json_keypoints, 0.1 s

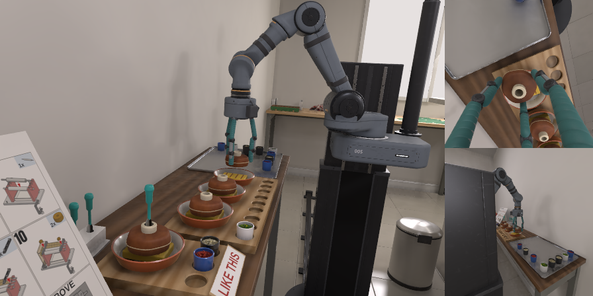R 261 -409 87, 0 0 -100, -35 94 0, 76. Base. Camera 1304 -192 359, -94 -24 -22, -26 96 5
{"arm": {"points": [262.0, -409.6, 206.6, 278.0, -454.3, 86.4, 244.8, -364.2, 86.8]}, "base": [0.0, 0.0, 0.000]}

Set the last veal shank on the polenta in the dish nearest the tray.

{"arm": {"points": [295.3, -408.0, 204.4, 311.8, -451.7, 84.3, 279.2, -363.7, 84.4]}}
